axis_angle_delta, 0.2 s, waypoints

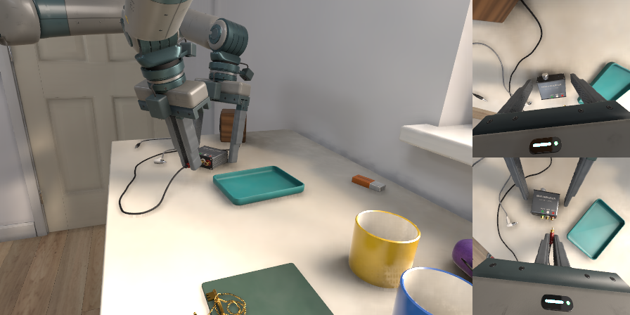R 514 83 40, 21 25 -95, 76 -65 0, 11. L 566 186 22, -14 -17 -98, 75 -66 0, 100. Camera 512 -502 262, 15 93 -34, 99 -15 3

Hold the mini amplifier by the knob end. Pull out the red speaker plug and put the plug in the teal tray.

right position: 3.4 -1.3 2.7; rotation: -0.76 0.65 0.00 1.6; gripper: 0.0
left position: 0.0 0.0 0.0; rotation: 0.82 -0.52 0.23 0.1
